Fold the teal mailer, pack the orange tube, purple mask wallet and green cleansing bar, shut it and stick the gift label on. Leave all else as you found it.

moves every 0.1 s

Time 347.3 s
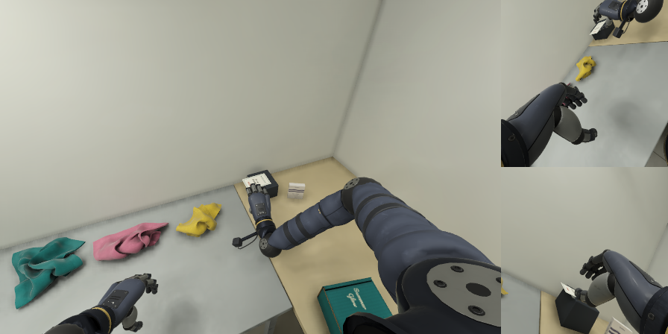C540 R499656389482548586488412546029t515525624i521569625m504569625r487570622l472571610e563595330 L435650293501600507490507401058t515490624i521417625m504417625r488417622l473415609e376600206 E472540

R495525521510501504500
R498515514507500503500
hold
R500500502500501500500
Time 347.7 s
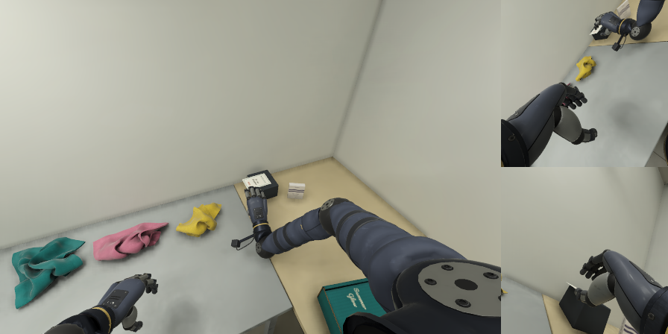C540 R497663395480537591492407536029t515525624i521569625m504569625r487570622l472571610e553605325 L435649293501600507490507401058t515490624i521417625m504417625r488417622l473415609e377600206 E472540

hold
hold
hold
R501499501
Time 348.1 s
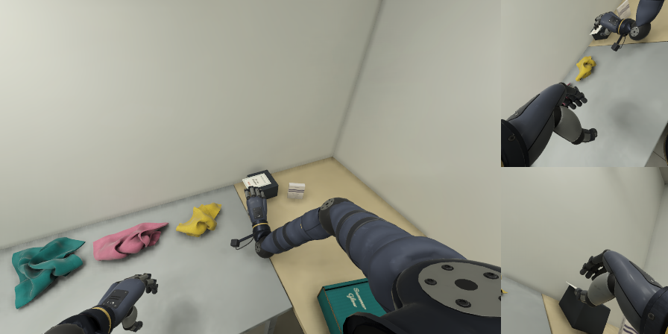C540 R497663395481538591492407537029t515525624i521569625m504569625r487570622l472571610e553605326 L434649293501600507490507401058t515490624i521417625m504417625r488417622l473415609e376600206 E472540

hold
hold
R500500501
R501503507
R502507513
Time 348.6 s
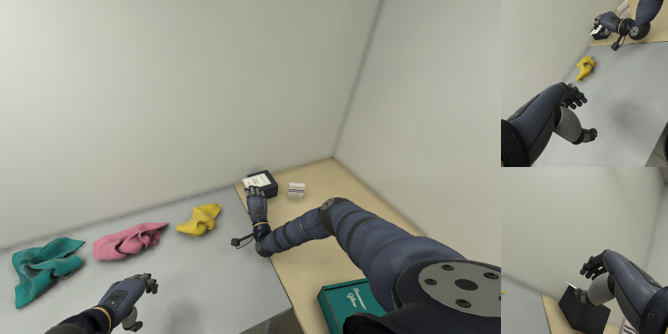C540 R498663397481538591492407537029t515525624i521569625m504569625r487570622l472571610e553605326 L434649293501600507490507401058t515490624i521417625m504417625r488417622l473415609e376600206 E472540

R503509517
R502509518
R502506516
R502503513
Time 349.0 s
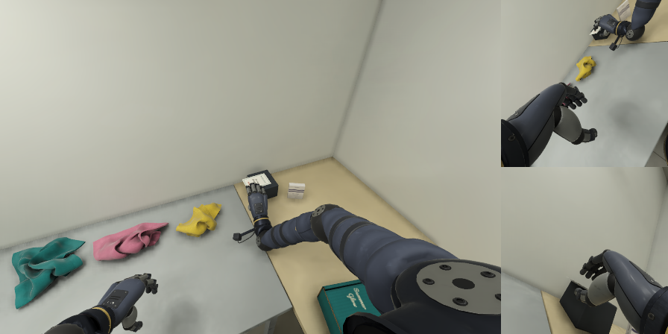C540 R499667404481538591492407537029t515525624i521569625m504569625r487570622l472571610e547608323 L434649293501600507490507401058t515490624i521417625m504417625r488417622l473415609e376600206 E472540

R502501513
R502501513
R502500511
R501500509
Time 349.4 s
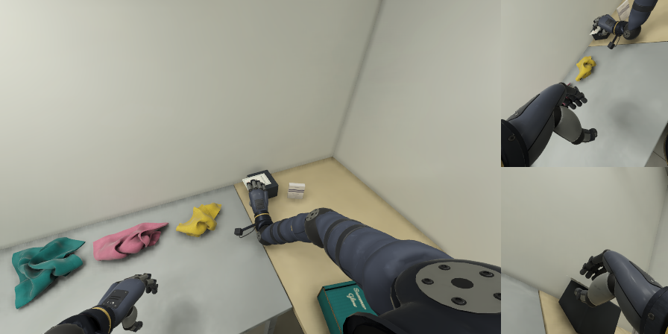C540 R500667409481538591492407537029t515525624i521569625m504569625r487570622l472571610e544610322 L434649293501600507490507401058t515490624i521417625m504417625r488417622l473415609e376600206 E472540

R501499506
hold
hold
R500500500t500504500i500496500m500496500r500495500l500496500
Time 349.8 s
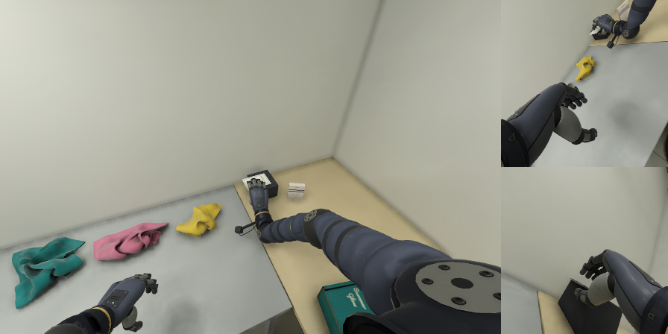C540 R500667411481538591492407537029t515525624i521569625m504569625r487570622l472571610e543610322 L434649293501600507490507401058t515490624i521417625m504417625r488417622l473415609e376600206 E472540

Rt500505500i500495500r500494500l500495500
Ri500495500m500495500r500494500l500494500
Rt500504500i500495500m500495500r500494500l501494500
Rt500504500i500495500m500495500r500494500l501494500
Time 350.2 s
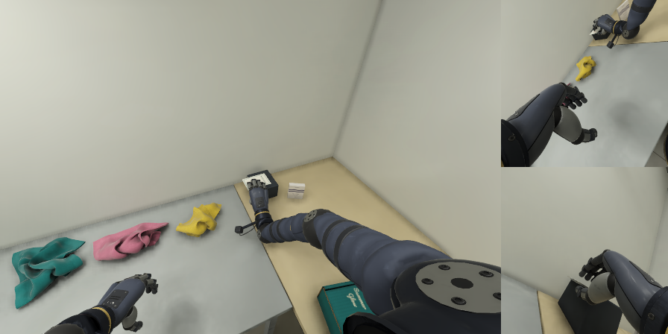C540 R500667411481538591492407537017t515530624i521563626m504563625r487562622l472564610e543610321 L434649293501600507490507401058t515490624i521417625m504417625r488417622l473415609e376600206 E472540

Rt500504500i500495500m500495500r500494500l500494500
Rt500504500i500494500m500495500r500494500l500494500
Rt500504500i500494500m500495500r500494500l500494500
Rt500504500i500494500m500495500r500494500l500494500
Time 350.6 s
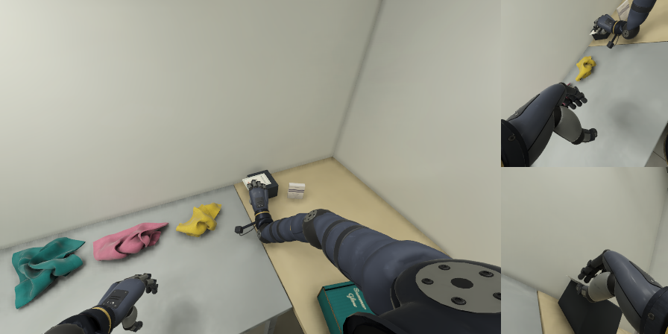C540 R500667411481538591492407537006t515535624i521556626m504557625r487554622l472556610e543610321 L434649293501600507490507401058t515490624i521417625m504417625r488417622l473415609e376600206 E472540

Rt500504500i500494500m500495500
Rt500505500m500495500
Rt500505500m500496500
Rt500501500i500497499m500499500r500497499l500498499
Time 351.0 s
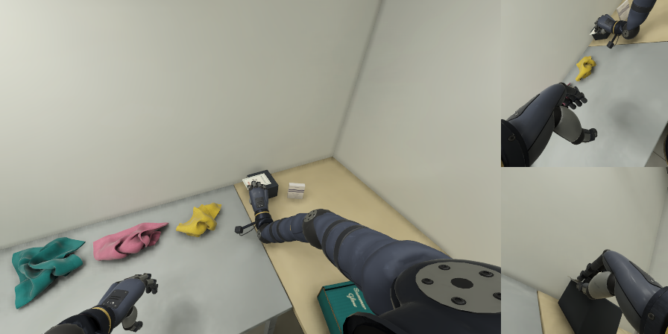C540 R500667411481538591492407537000t515538625i521552626m504552626r487552622l472553610e543610322 L434649293501600507490507401058t515490624i521417625m504417625r488417622l473415609e376600206 E472540

Rt500505498i500495498m500499499r500495499l500496500
Rt501509496i499493497m500498498
Rt501513495i499493497m500497498r501499500
Rt501512496r501498499
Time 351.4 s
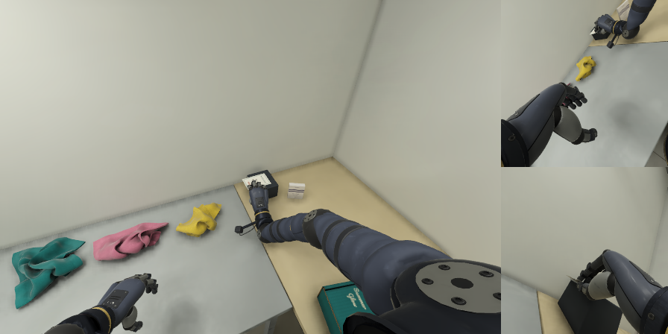C540 R500667411481537591492407537000t515539624i521551625m504552625r487549622l472550610e543610321 L434649293501600507490507401058t515490624i521417625m504417625r488417622l473415609e376600206 E472540

hold
Ri499492497r500498499
hold
hold
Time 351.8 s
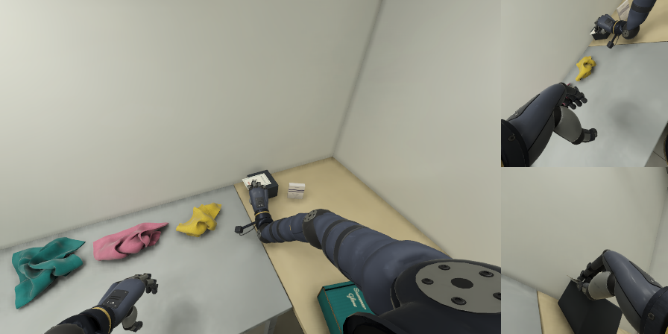C540 R500667411481537591492407537000t515539624i521551626m504552625r487549622l472549610e543610321 L434649293501600507490507401058t515490624i521417625m504417625r488417622l473415609e376600206 E472540

hold
R500494500
R500487500
R500482499e515482514
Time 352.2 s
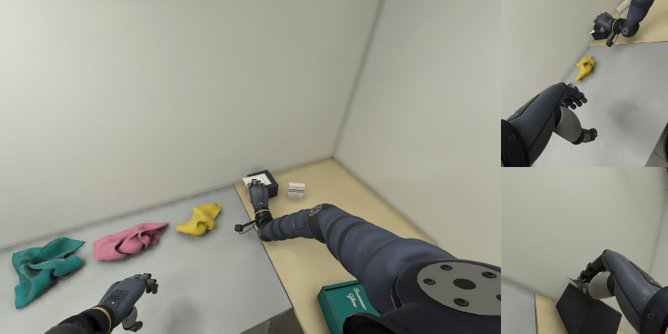C540 R500664411481538591492407537000t515540624i520551626m504551625r487549622l472549610e546608323 L434649293501600507490507401058t515490624i521417625m504417625r488417622l473415609e376600206 E472540

R500479499e515480515
R500473499
R500467500
R500464501
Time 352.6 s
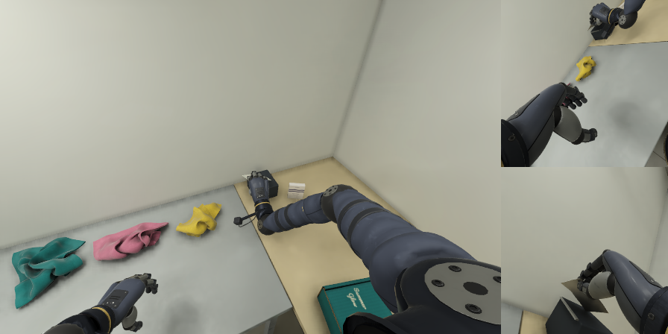C540 R500651411481538591492407537000t515540624i520551626m504551624r487549622l472549610e554598330 L435649293501600507490507401058t515490624i521417625m504417625r488417622l473415609e376600206 E472540

R501465501
R501470501e515479508
R500478500e509484506
R500489500
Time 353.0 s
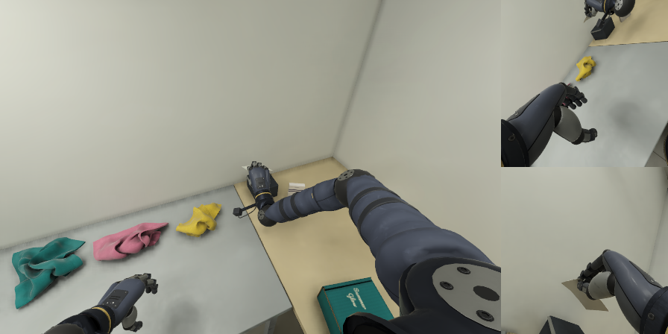C540 R500640411481538591492407537000t515540624i520551626m504551624r487549622l472549610e561589334 L434649293501600507490507401058t515490624i521417625m504417625r488417622l473415609e376600206 E472540

hold
R500500500
Rm501499500r501498499
R500499498
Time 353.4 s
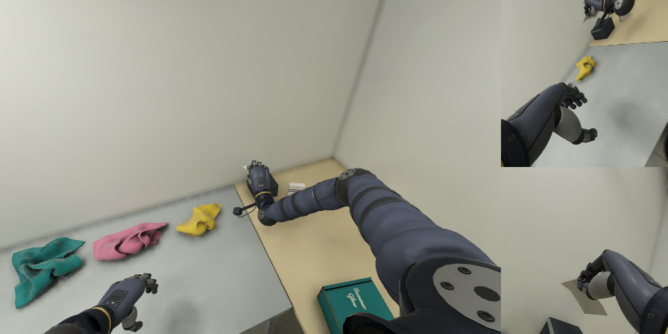C540 R500639411481538591492407537000t515540624i520551626m504551625r487549622l472549610e561588334 L434649293501600507490507401058t515490624i521417625m504417625r488417622l473415609e376600206 E472540

R499498492499497503500
R497496483498493506500
R496494469496488510500
R495491457494485513500
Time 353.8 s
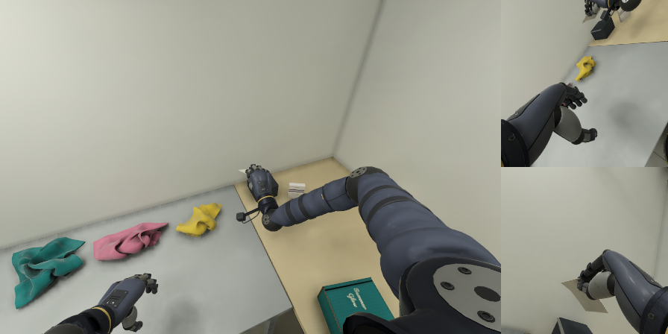C540 R498638401465539585497409540000t515540624i520551626m505551625r488549622l472549610e567586333 L435649293501600507490507401058t515490624i521417625m504417625r488417622l473415609e377600206 E472540

R494489450493484514500e526489496
R493489447494484514500
R493490446494485513500e525500490
R493490446494486512500
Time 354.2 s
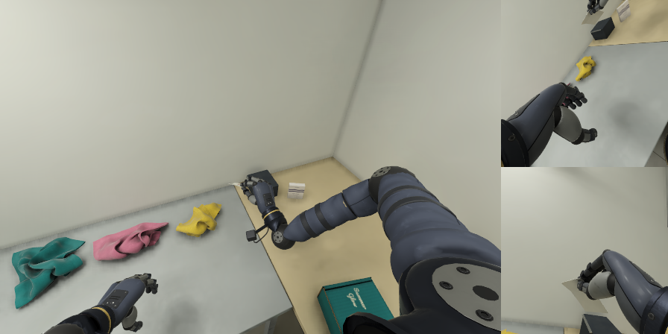C540 R494633378440537571505413549000t515540624i520551626m505551625r488549622l472549610e578584330 L435649293501600507490507401058t515490624i521417625m504417625r488417622l473415609e377600206 E472540

R494489446494487512500
R494489446494487511500
R494490446494488511500e508502494
R493490446495489511500e504504496
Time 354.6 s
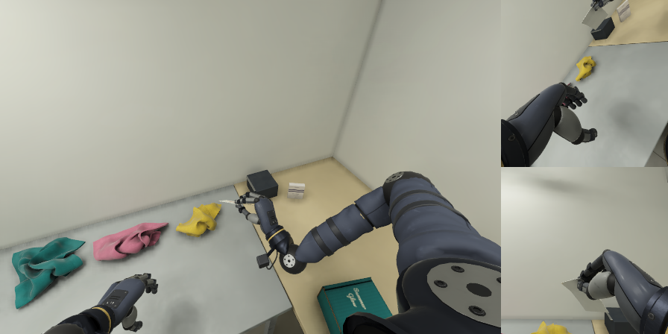C540 R491628357425532558509418557000t515540624i520551626m505551625r488549622l472549610e585585327 L434649293501600507490507401058t515490624i521417625m504417625r488417622l473415609e376600206 E472540

R492490446495490510500e501508496
R493490446495490510500e500510496
R493489447495490510500
R492489447494491510500e500518491
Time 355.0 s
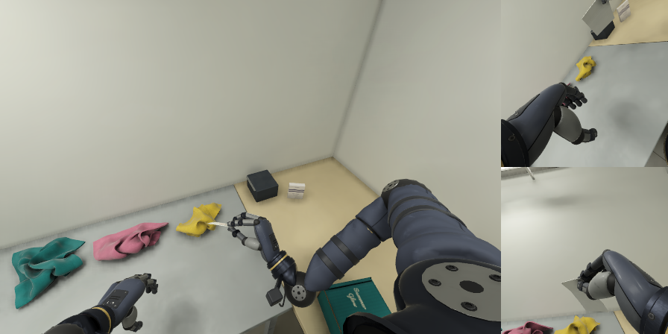C540 R487623330412523542512426566000t515540624i520551626m505551625r488549622l472549610e585589325 L434649293501600507490507401058t515490624i521417625m504417625r488417622l473415609e376600206 E472540

R491489448494492510500e498522490
R492489451495492509500e492521492
R493492462496494507500e490516496
R495495475497496505500
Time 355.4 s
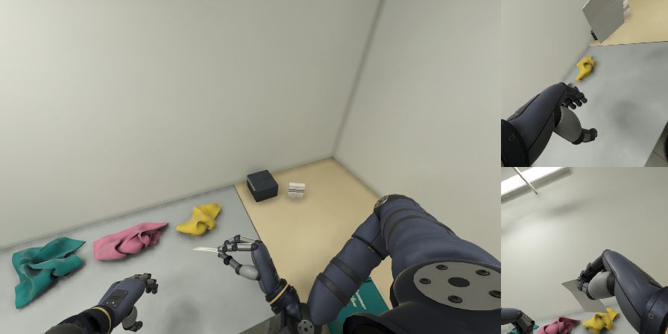C540 R483619311406515532514432572000t515540624i520551626m505551625r488549622l472549610e582597321 L434649293501600507490507401058t515490624i521417625m504417625r488417622l473415609e376600206 E472540

R497497488499498503500
R499499496
R500500500500499501500
hold
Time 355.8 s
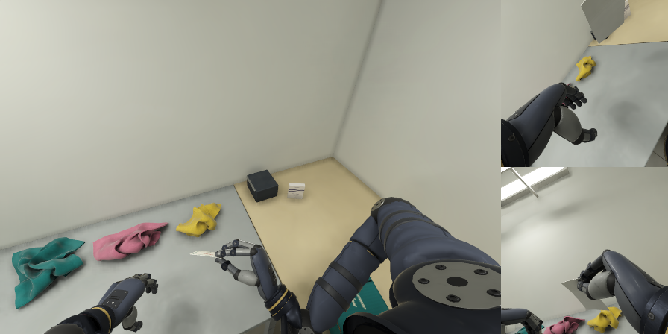C540 R483618309406513530515433573000t515540624i520551626m505551625r488549622l472549610e581599321 L434649293501600507490507401058t515490624i521417625m504417625r488417622l473415609e376600206 E472540

hold
R500500500
Ri500493498
hold
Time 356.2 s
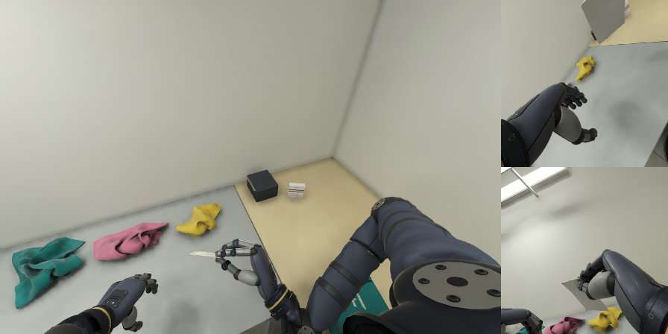C540 R483618309406513530514433573000t515540624i521551626m505551625r488549621l472549610e581599321 L434649293501600507490507401058t515490624i521417625m504417625r488417622l473415609e376600206 E472540

R500501499
hold
hold
hold
B500500497
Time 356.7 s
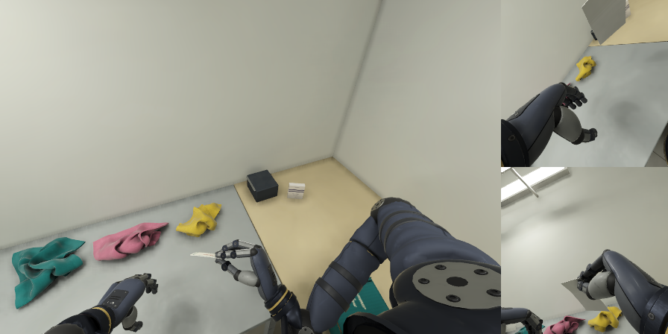C540 R483618308406513530514433573000t515540624i521551626m505551625r488549621l472549610e581599321 L434649293501600507490507401058t515490624i521417625m504417625r488417622l473415609e376600206 E472540

B501500487
B501500473
L501500501 B502500458
R502500501 B502500447
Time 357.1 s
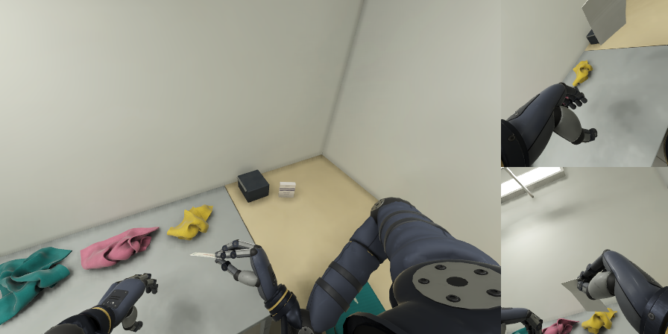C540 R483618309406513530514433573000t515540624i521551626m505551625r488549621l472549610e581599321 L435649293501600507490507401058t515490624i521417625m504417625r488417622l473415609e377600206 E472540

B503500438
B503500431
B503500426
R500500500500501500500 B503500425
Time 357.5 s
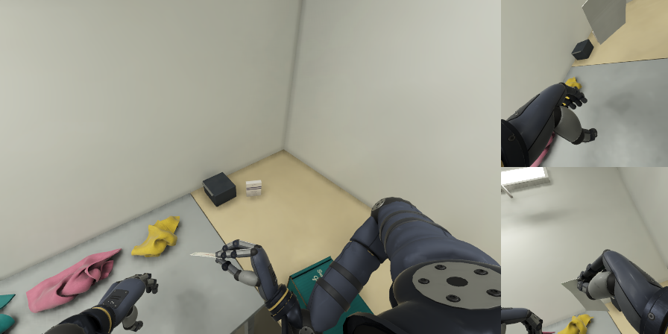C540 R483618308406513530514433573000t515540624i521551626m505551625r488549621l472549610e581599321 L435649293501600507490507401058t515490624i521417625m504417625r488417622l473415609e377600206 E472540

L501500500 B503500427
B503500432
B503500439
B502500449
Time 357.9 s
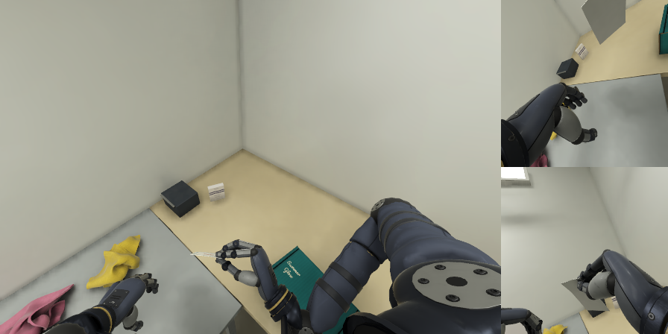C540 R483618309406513531515433573000t515540624i521551626m505551625r488549621l472549610e583599319 L435650293501600507490507401058t515490624i521417625m504417625r488417622l473415609e376600209 E472540

B502500461
B501500474
R499499499 L499499499 B501500487
L498500499 B500500492
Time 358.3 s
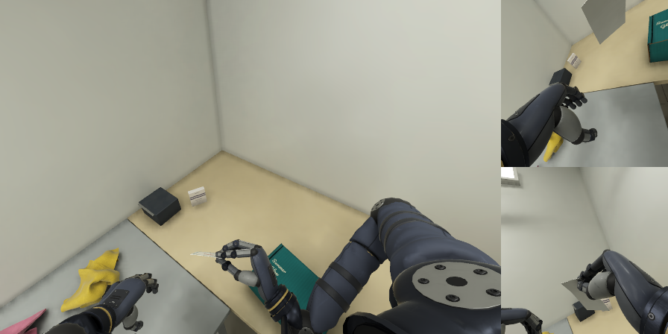C540 R483618308406513531515433573000t515540624i521551626m505551625r488549621l472549610e581599320 L435649293501600507490507401058t515490624i521417625m504417625r488417622l473415609e376600206 E472540

B499500486
B499500472
Rt501511496m499500500r500499500 L502499500 B499500458
B498500447
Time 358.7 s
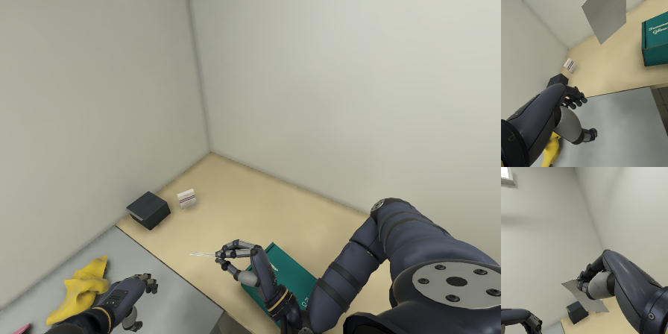C540 R483618309406513531515433573000t515540624i521551626m504551625r488549622l472549610e581599321 L435650293501600507490507401058t515490624i521417625m504417625r488417622l473415609e377600206 E472540

B497500438
R501500500 L501500500 B497500431
B497500426
B497500425
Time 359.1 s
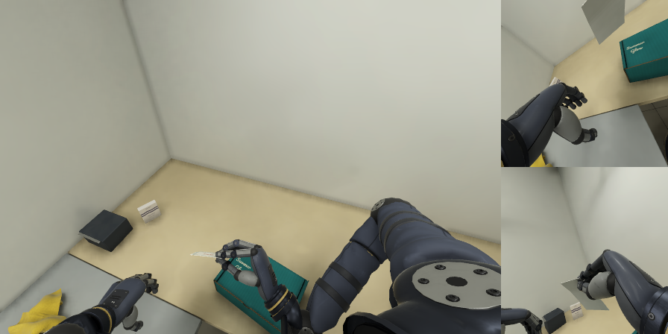C540 R483618309406513531515433573000t515540624i521551626m504551625r487549622l472549610e581599321 L435649293501600507490507401058t515490624i521417625m504417625r488417622l473415609e377600206 E472540

B498500425
B498500428
R500500500 B497500432
B497500440
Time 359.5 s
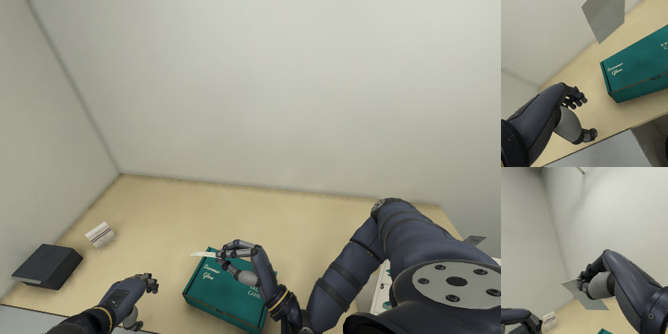C540 R483618308406513531515433573000t515540624i521551626m504551625r487549622l472549610e581599320 L435650293501600507490507401058t515490624i521417625m504417625r488417622l473415609e377600206 E472540

B498500450
B499500461
Rr500497499 B499500473
R498500500 L498500500 B500500486
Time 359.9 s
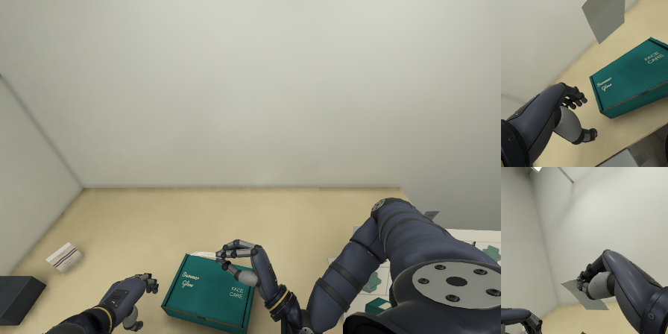C540 R483618309406513531515433573000t515540624i521551626m504551625r487549622l472549610e581599320 L435649293501600507490507401058t515490624i521417625m504417625r488417622l473415609e376600206 E472540

hold
Rm501498499
hold
R500500500500499500500
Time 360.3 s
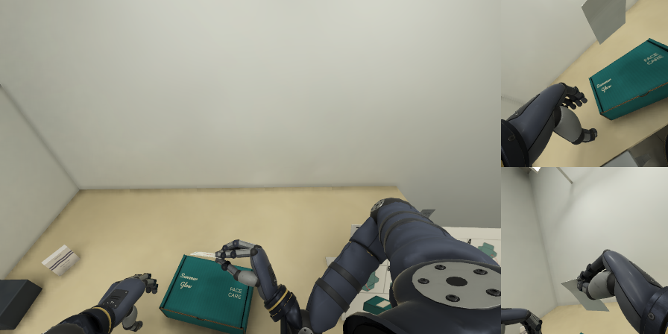C540 R483618309406513531515433573000t516540624i521551626m504551625r487548622l472549610e581599321 L435649293501600507490507401058t515490624i521417625m504417625r488417622l473415609e377600206 E472540

hold
hold
hold
E509511
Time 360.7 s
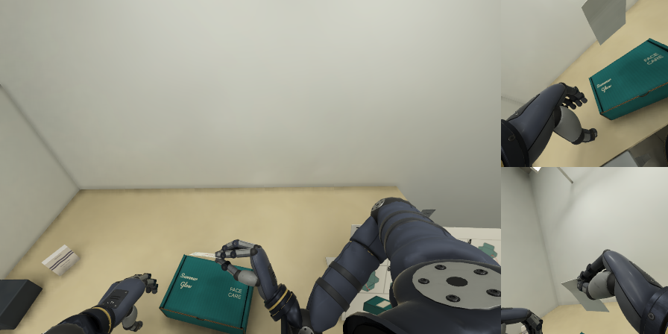C540 R483618309406513530515433573000t516540624i521551626m504551625r487548622l472549610e581599321 L435649293501600507490507401058t515490624i521417625m504417625r488417622l473415609e376600206 E472540

E529535
E555565
E572586
E572586
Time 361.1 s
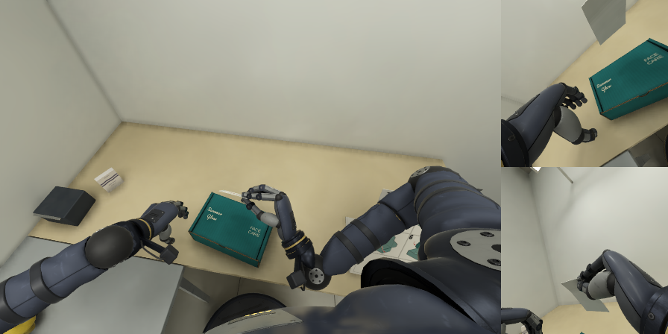C555 R501613313415513551530433568000t516540624i521551626m504551625r487548622l472549610e600594303 L450644309502600507468507406058t515490624i521417625m504417625r488417622l473415609e374594237 E485555

E553563
hold
hold
hold
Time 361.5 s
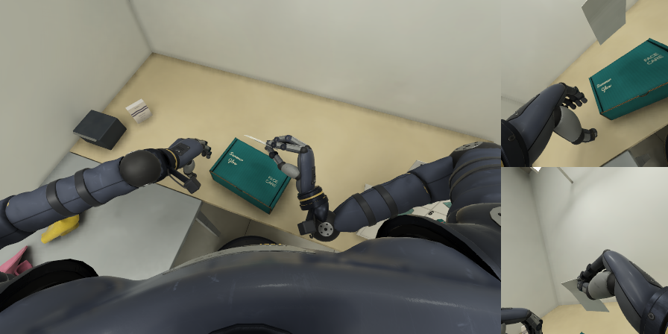C565 R512610315423513562539433563000t516540624i521551626m504551625r487548622l472549610e609591291 L462641317503600506455507411058t515490624i521417625m504417625r488417622l473415609e376592256 E493565

hold
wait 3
R497496502501500501500
R489483509504499502500
R476463519508496504500
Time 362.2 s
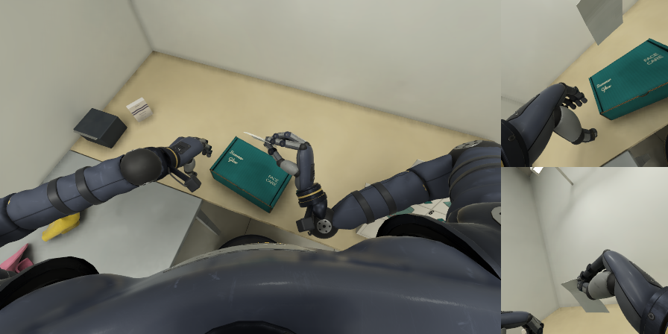C565 R510607316422510562540432561000t516540624i521551626m504551625r487548622l472549610e607591292 L462641318503600506455507411058t515490624i521417625m504417625r488417622l473415609e376591257 E493565

R464440525513494506500
R457417524517491509500e477483534
R455400516519489511500r501497499e472476538
R458390502520487513500e469473537
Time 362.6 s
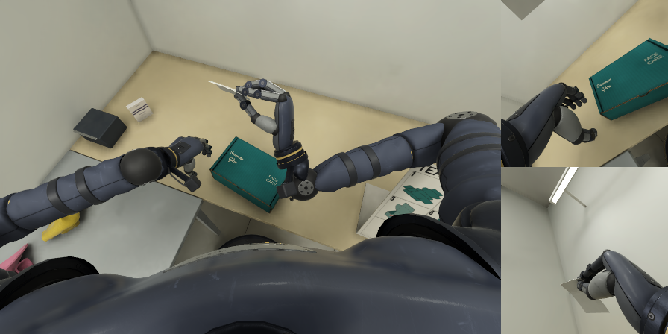C565 R493572325415486551542424550000t516540624i521551626m504551625r487548622l472549610e598584305 L462641317503600506455507411058t515490624i521417625m504417625r488417622l473415609e377591257 E493565

R466392488520487514500e468473533
R476406478516488513500e470475527
R485430477511491510500e475480520
R493461484507494506500
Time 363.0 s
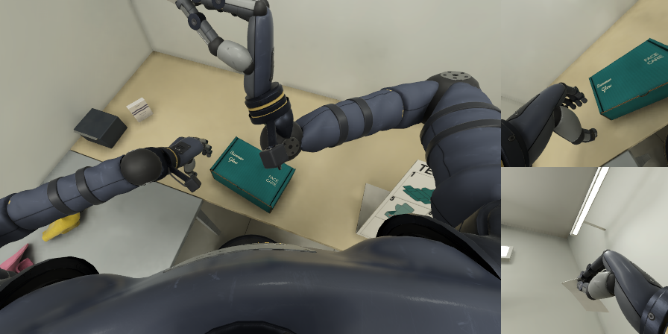C565 R481532318413461530548422539000t516540624i521551626m504551625r487547622l472549610e586573318 L462641318503600506455507411058t515490624i521417625m504417625r488417622l473415609e377592257 E493565

R499486493
hold
hold
R500500500
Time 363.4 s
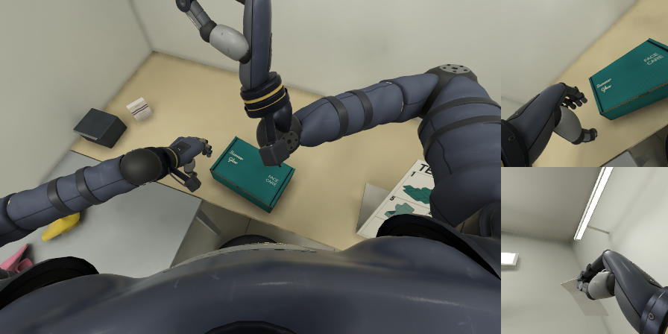C565 R481528316413459527549422538000t516540624i521551626m505551625r487547622l472549610e585572318 L462641318503600506455507411058t515490624i521417625m504417625r488417622l473415609e376591257 E493565

hold
R498499501
R496496501502501500500e495490505
R494493501503502500500e490481509
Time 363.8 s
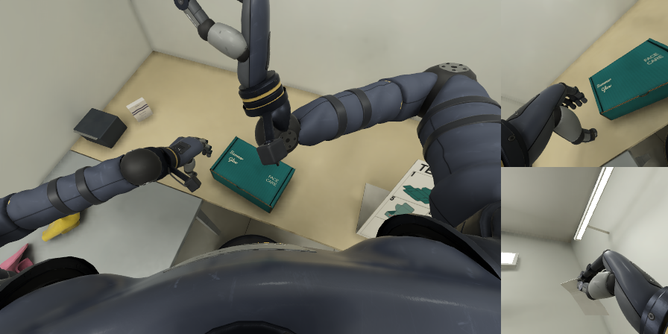C565 R480528316413458527549421537000t516540624i521551626m505551625r487547622l472549610e584571319 L462641318503600506455507411058t515490624i521417625m504417625r488417622l473415609e376592257 E493565

R490490502505502500500e487472512
R487487503507503499500e485462513
R486484503508504499500e482456512
R488483502509505499500e482453509
